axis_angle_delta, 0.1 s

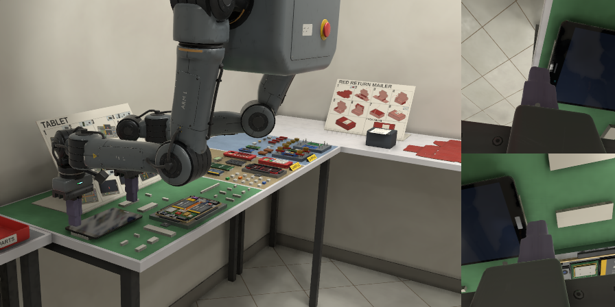R 447 9 54, 0 -1 -100, 2 -100 1, 0. L 440 233 54, 0 0 -100, 3 -100 0, 0. Base. Camera -557 1101 583, 50 -83 -26, -85 -53 3

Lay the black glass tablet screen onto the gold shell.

right position: 0.0 0.0 -1.2; rotation: -0.01 0.01 -1.00 0.3; gripper: 0.0
left position: 0.1 0.0 -1.2; rotation: 0.38 -0.58 -0.71 0.4; gripper: 0.0
base: 0.0 0.0 0.0
